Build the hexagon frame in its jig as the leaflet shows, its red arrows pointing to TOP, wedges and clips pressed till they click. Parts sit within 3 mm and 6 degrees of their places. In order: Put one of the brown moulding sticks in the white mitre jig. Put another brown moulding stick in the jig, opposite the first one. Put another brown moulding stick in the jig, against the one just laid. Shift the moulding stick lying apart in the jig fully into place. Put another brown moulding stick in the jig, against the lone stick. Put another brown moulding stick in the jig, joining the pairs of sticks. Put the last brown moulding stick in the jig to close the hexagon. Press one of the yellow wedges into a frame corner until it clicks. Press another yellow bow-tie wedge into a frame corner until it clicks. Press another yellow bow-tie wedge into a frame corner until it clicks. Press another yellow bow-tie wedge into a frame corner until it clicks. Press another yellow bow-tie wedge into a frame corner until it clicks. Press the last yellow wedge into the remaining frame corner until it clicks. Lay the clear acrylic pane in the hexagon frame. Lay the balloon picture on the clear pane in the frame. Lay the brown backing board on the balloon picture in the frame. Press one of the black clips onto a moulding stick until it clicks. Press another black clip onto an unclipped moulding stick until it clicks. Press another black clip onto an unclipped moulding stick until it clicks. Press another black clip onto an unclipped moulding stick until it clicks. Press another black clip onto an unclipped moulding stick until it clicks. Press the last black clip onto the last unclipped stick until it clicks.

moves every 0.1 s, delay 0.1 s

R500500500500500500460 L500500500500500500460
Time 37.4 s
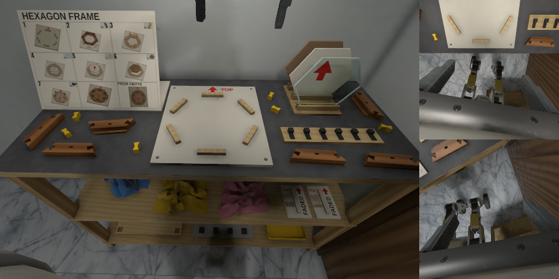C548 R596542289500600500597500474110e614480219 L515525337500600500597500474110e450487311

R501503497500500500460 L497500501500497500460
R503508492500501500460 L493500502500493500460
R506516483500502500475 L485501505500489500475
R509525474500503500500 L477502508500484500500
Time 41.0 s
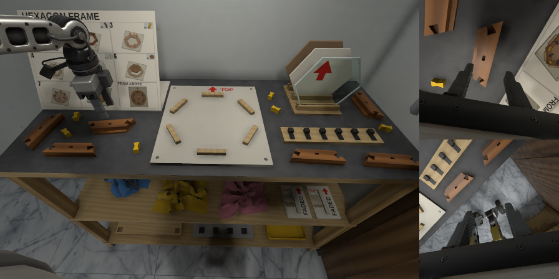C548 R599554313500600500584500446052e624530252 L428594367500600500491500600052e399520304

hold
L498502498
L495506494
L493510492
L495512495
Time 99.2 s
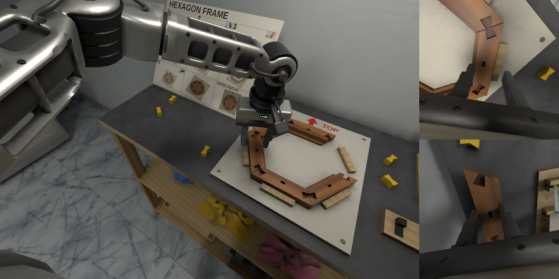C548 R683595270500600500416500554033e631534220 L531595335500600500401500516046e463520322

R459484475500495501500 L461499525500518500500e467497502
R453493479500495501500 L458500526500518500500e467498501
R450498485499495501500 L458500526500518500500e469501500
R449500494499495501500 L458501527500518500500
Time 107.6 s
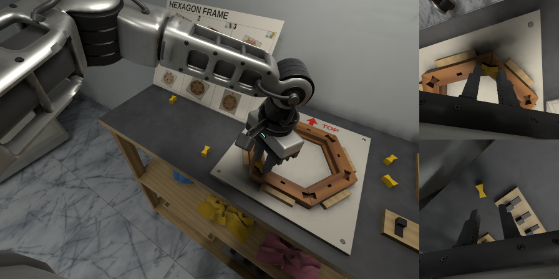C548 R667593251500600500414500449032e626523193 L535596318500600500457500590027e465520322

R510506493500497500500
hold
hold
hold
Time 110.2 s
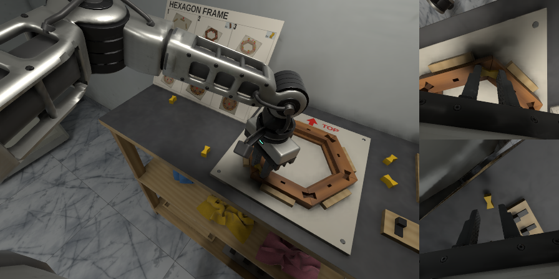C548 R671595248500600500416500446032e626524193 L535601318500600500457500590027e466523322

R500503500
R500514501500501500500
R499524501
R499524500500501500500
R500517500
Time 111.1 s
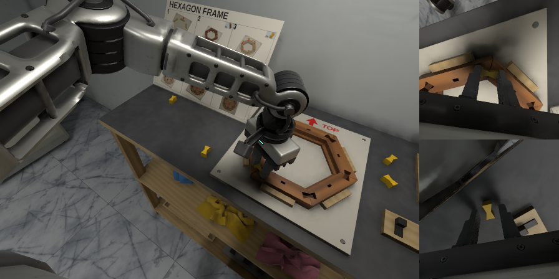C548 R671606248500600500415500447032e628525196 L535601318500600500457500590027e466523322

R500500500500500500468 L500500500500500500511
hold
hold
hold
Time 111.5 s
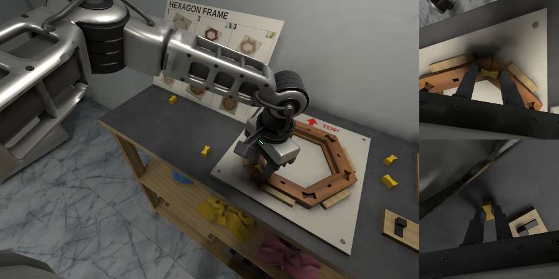C548 R671606248500600500415500447013e628525196 L535601318500600500457500590038e466523322

R500499500
R500496500 L500496500
R500490500 L500491500
R498481501500499500500 L498487501500502500500
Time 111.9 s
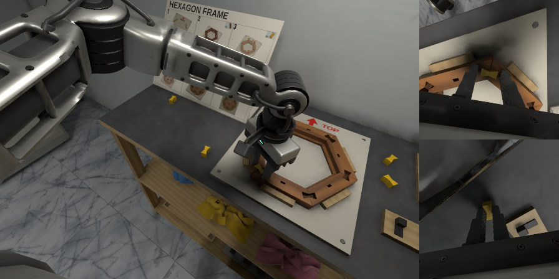C548 R671605248500600500415500447013e627525196 L535600318500600500457500590038e466522322

R493475503500497500500 L496486502500504500508
R483476508500495500500 L491490505500508500500
R472481513500492500500 L485497509500513500500
R463489517500490500500 L479500512500516500500
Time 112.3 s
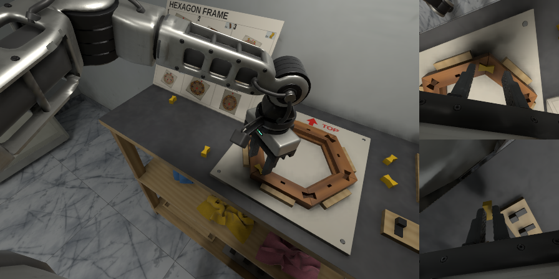C548 R667596250500600501418500443013e626523193 L533595319500600500464500593046e463520322

R457495520500490500500 L476500513500518500500
R454499521499490501500 L475500514500518500500
R453500521500490501500 L475501514500517501500
R453500521500489501500 L475501514500517501500
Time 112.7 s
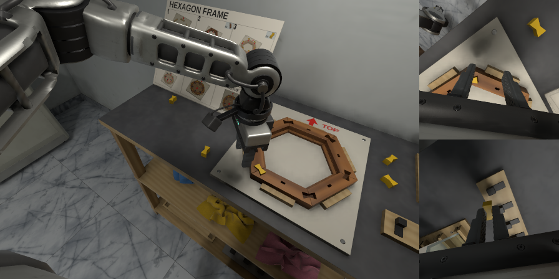C548 R649593259500600500427500431013e626522192 L523595325501600500489500599046e453520323

R453500521500490500500 L475500514500518500500
R454501522500490500500 L475500515500518500500
R454500522500490501500 L475500514500517500500
R454500521500490501500 L476500513500517501500
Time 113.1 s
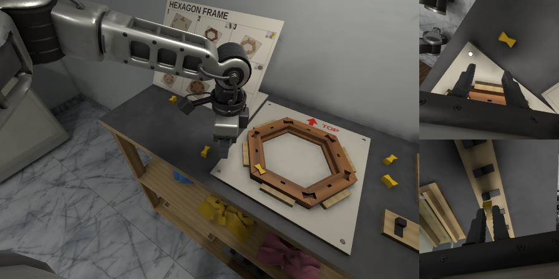C548 R628593268501600500439500421013e628524197 L512595332500600500516500599046e443520323

R454500521500489500500 L478500512500517501500
R453501521500489500500 L484500509500514500500
R454500521500490500500e505513537 L491500506500509500500
R454500521500490501500 L496500503500504500500
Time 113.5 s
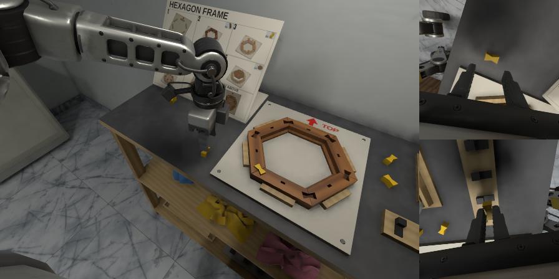C548 R608593278500600500453500412013e631531210 L503595337500600500539500592046e435521322

R454500522500490501500
R453501521500490500500
R454500521501490500500 L501500500500500500500
R454500521501490500500
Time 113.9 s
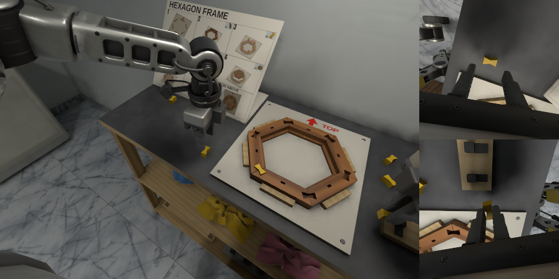C548 R587593288500600500467500406013e630537230 L501595337500600500543500590046e434521322

R454500521500490500500 L500500500
R457502520500490500500e480509546
R462504517500490501500e479506539
R472506512500492501500
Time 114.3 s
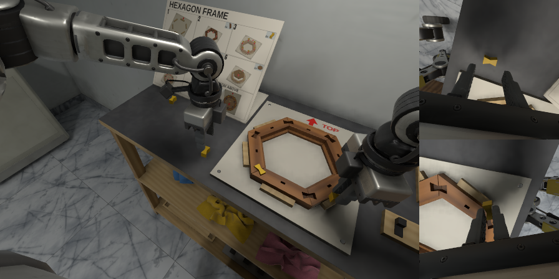C548 R568593297500600500482500402013e623542251 L502595337500600500543500590046e434521322

R483507508500494501500
R493505504
R498502501
hold
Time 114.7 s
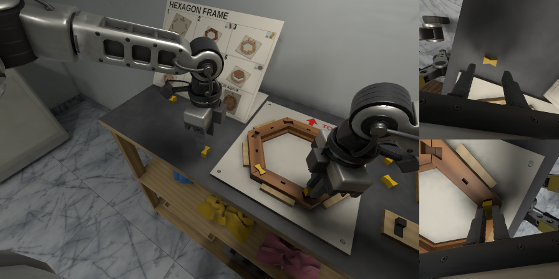C548 R559596301499600500491500400013e618544259 L502595337500600500543500590046e434521322

hold
hold
R500501499500500499500
R500503499
R500504500
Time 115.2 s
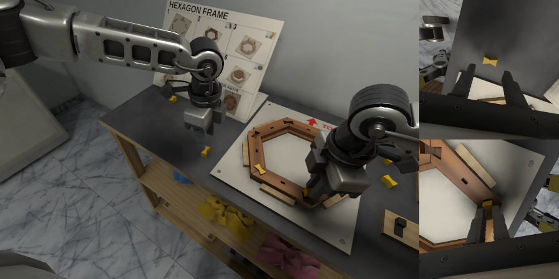C548 R559596301500600500491500400013e618545260 L502595337500600500543500590046e434521322

R500505500
R500506500
R500506500
R500506500
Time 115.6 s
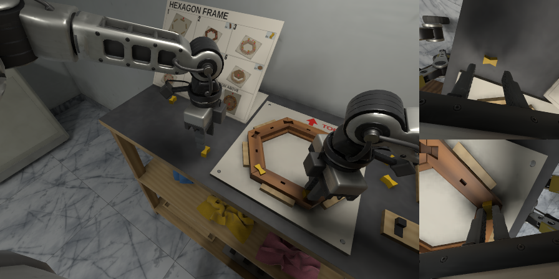C548 R559599301500600500491500400013e618546259 L502595337500600500543500590046e434521322

R500505500
R500505500
R500506500
R500507500
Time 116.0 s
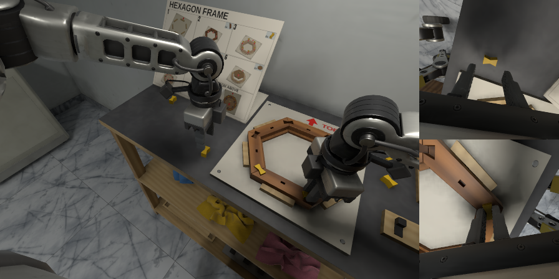C548 R559601301500600500491500400013e618547259 L502595337500600500543500590046e434521322

R500509500
R500512500
R501513500
R500500501
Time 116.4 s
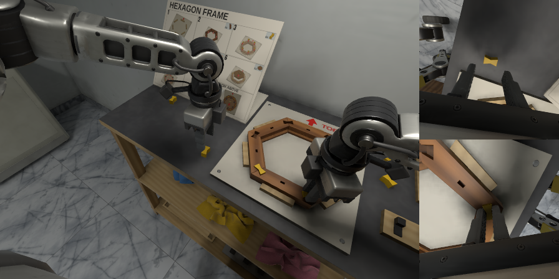C548 R559601301500600501491501400013e618547260 L502595338500600500543500590046e434521322

R500500500
R500501500
hold
hold
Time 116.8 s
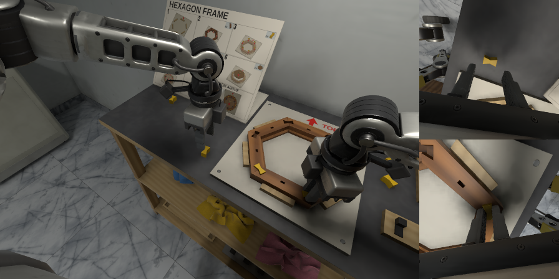C548 R559601301500600500491500400013e618547259 L502595337500600500543500590046e434521322

hold
L499514501
L498526502
L498525502
L500517501
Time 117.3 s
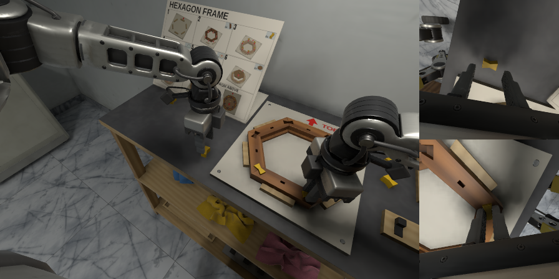C548 R559601301500600500491500400013e618547259 L501599338500600500543500590046e434524322

L500510500
L500506500
L500503500
hold
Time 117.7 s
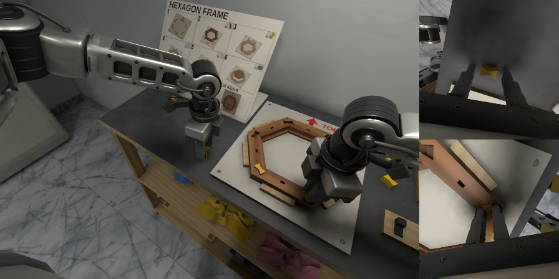C548 R559601301500600500491500400013e618547259 L501606338500600500543500590046e435527322

hold
R500501500500500500512 L500500500500500500460
L500500500500500500460
L500500500500500500460
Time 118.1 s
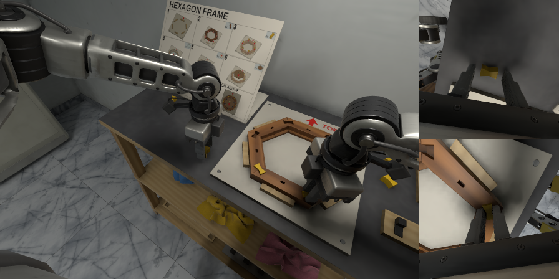C548 R559601301500600500491500400025e618547259 L501606338500600500543500590031e435527322

L500500500500500500490
R501497500 L500497500500500500490
R501492500 L500492500500500500490
R502488500 L502485501
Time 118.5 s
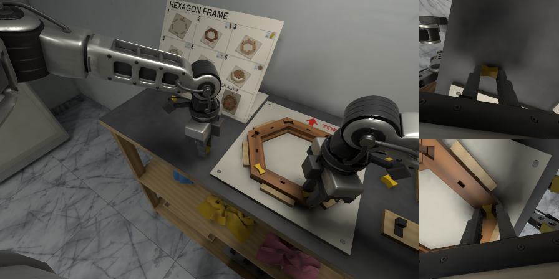C548 R559600301500600500491500400025e618547259 L501605338500600500543500590027e435526322

R504486501500499500500 L506476502500501500500
R513489505500496500540 L516475504500502500500
R525495509500494500540 L529480509500504500500
R536499512499493500540 L541488512500506500500
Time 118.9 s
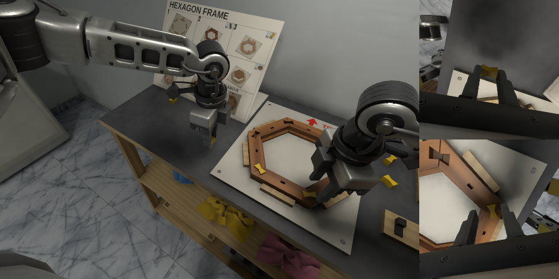C548 R563595302500600500495500400054e619544258 L506596339500600500545500589027e437523322

R544500514499491500529 L549495514500506500500
R548500515500491500500 L550501514500506500500
R549500516501491500500 L548504514501506500500
R548500516500491500500 L539506512501505500500
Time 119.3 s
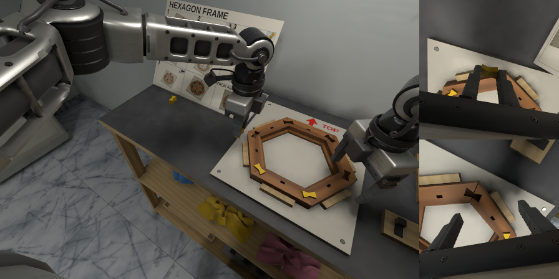C548 R580595307500600499506499400094e624541250 L524594344500600499552501585027e457524323

R548500515500491499500 L526505509501504499500
R546500515500491499500 L514504505501503499500
R544500515500491500500 L505502502
R536500512501492500500
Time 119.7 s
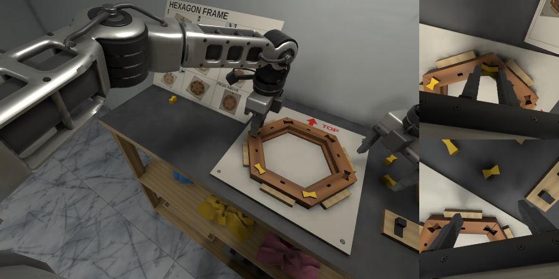C548 R604595315500600499522499402094e626539247 L537596348500600500557500582027e472528320

R525500508501494499500
R514500504
R505500502
hold
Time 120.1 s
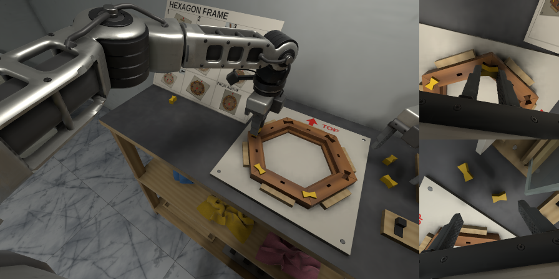C548 R613595318500600500528500404094e626539247 L537596348500600500557500582027e472528320

R499500500500499500500
hold
R500500500500500500500
hold
L500502501499500500500
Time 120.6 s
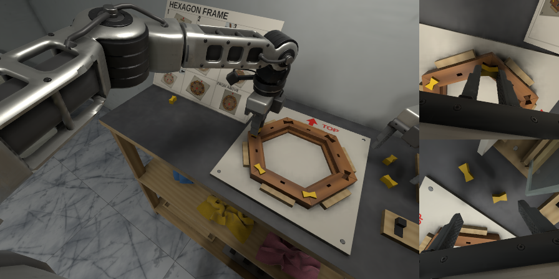C548 R613595318500600500529500404094e626539247 L537596348500600500557500582027e472528320

L500504501
L500505500
L500505500
L500506500
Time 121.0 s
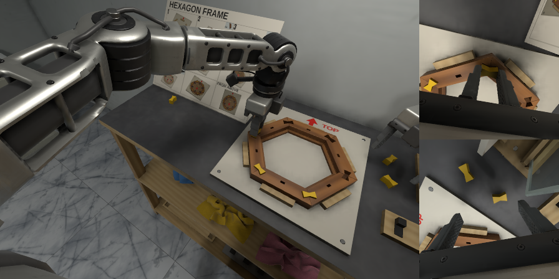C548 R613595318500600500529500404094e626539247 L537597348500600499557501582027e472529320

L500506500
L500505500
L500505500
L500506500
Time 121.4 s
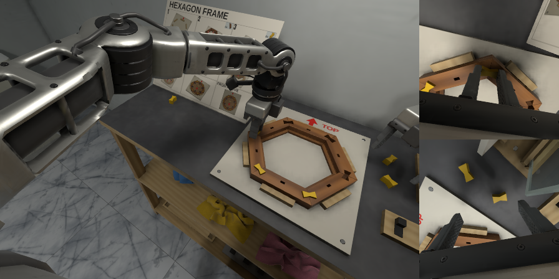C548 R613595318500600500529500404094e626539247 L537600348500600499557501582027e472530320

L500506500
L500508500
L500510500
L500513500
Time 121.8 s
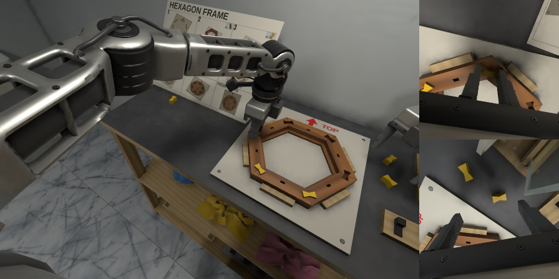C548 R613595318500600500529500404094e626539247 L537601349500600500557500582027e473531320

hold
L500513500
hold
L500501501
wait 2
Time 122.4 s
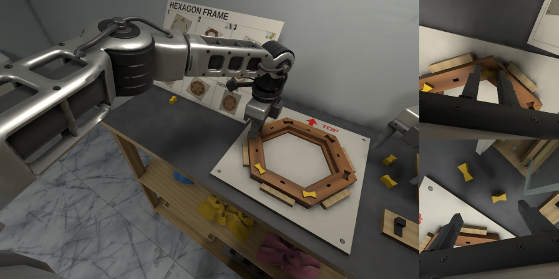C548 R613595318500600500529500404094e626539247 L537601349500600499557500582027e473531320

hold
hold
hold
R500514500 L500501499
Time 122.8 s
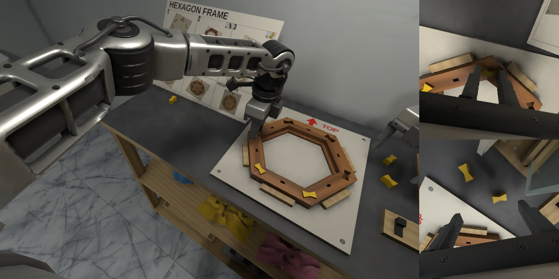C548 R613595318500600500529500404094e626539247 L537601349500600499557500582027e473531320

R499526501
R499525501
R500517500
R500511500
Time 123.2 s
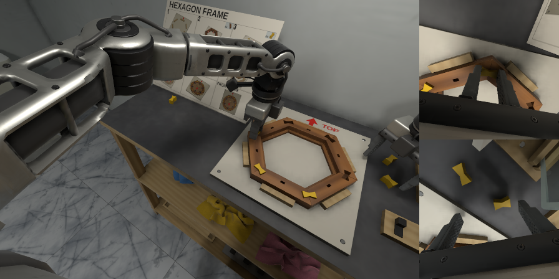C548 R613603318500600500529500404094e625542247 L537601348500600500557500582027e473531320

R500507500
hold
hold
R500500500500501500460 L500501500500500500511
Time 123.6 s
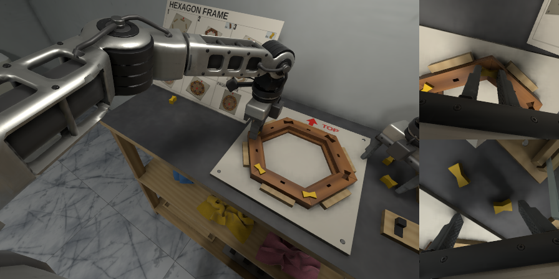C548 R613606318500600500529500404094e625543247 L537601348500600500557500582027e473531320

R500500500500500500460
R500500500500500500460 L499501500
R500500500500500500460
R500500500500500500460
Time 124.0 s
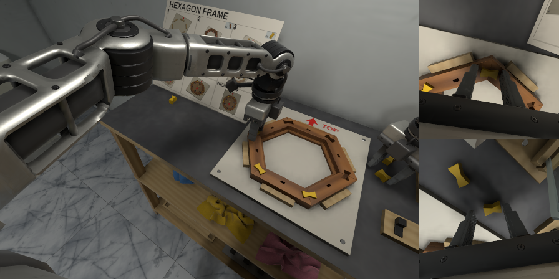C548 R613606318500600500528500404032e625543247 L537601348500600500557500582038e472531320

R500500500500500500490
R500499500500500500490 L500500500
R500496500500500500490 L500496500
R500491501 L500490500
R497483503 L498479501500499500500
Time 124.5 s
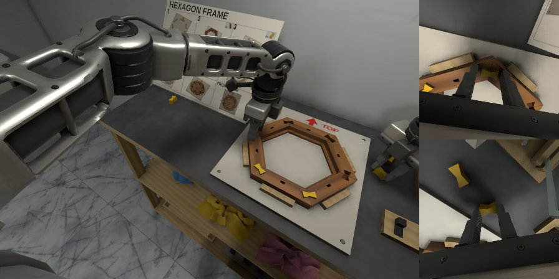C548 R613606318500600500529500404027e625543247 L537600348500600500557500582038e472530320

R493477506500499500500 L493472502500496500508
R485476515500497500500 L481471504500492500500
R476480524500495500500 L470475507500488500500
R468487531500495500500 L460484509500485500500
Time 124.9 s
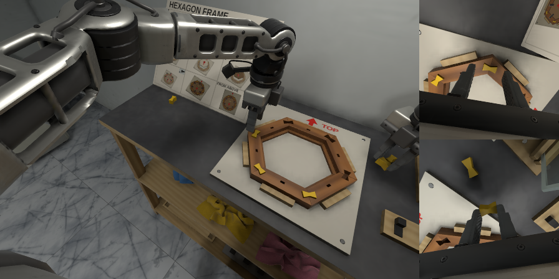C548 R610597321500600500531500405027e624540251 L533590349500600500552500585046e467524322

R465494535500495500500 L454493509500484500500
R465501535500495500500 L454498509499485500500
R468505532501495500500 L458499509499485501500
R477507523501496500500 L469500507500488501500
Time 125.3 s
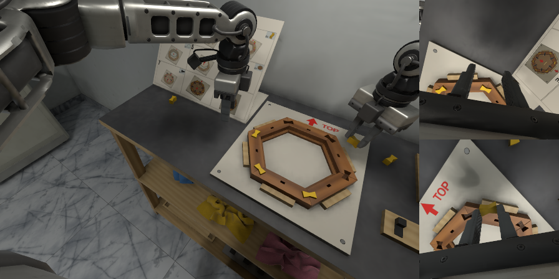C548 R595593336500600499538499407027e614540267 L514585353501600500531500595046e449521323

R487507514500497500500 L481500504500492500500
R495504506 L491500501500496500500
hold
R500500500501500500500
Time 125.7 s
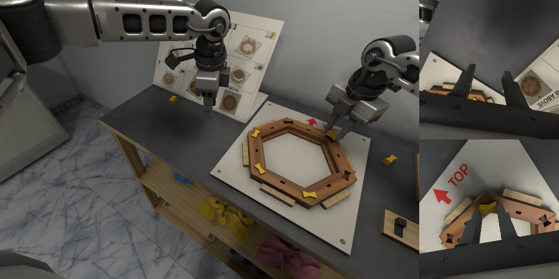C548 R589596343500600499542499409027e607541274 L505585356500600500518500598046e441520323

hold
hold
hold
R500502499
R500503499500501501500
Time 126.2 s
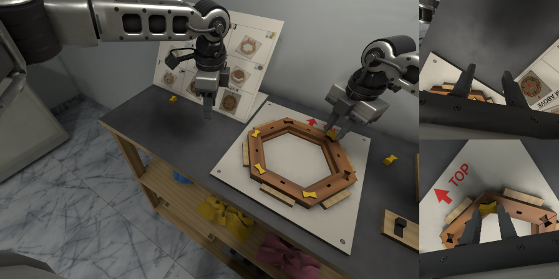C548 R588596343500600500542500409027e608541274 L504585355500600500518500598046e441520323

R500504500
R500505500
R499506500
R499506500
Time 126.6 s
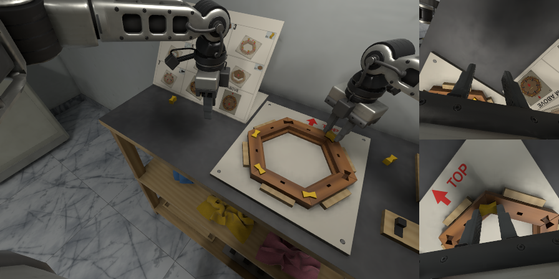C548 R588598343499600500541501409027e608542273 L504585355500600500518500598046e441520323

R500507500
R500506500
R500505500
R500505500
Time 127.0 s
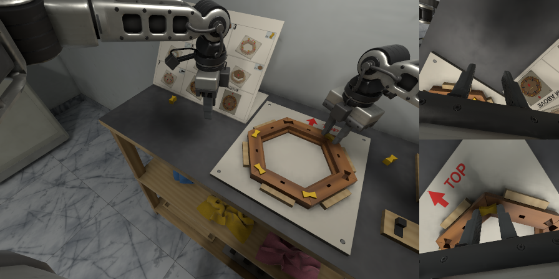C548 R588600343499600500542501409027e607543273 L505585355500600500518500598046e441520323

R500507500
R500509500
R500511500
R500514500
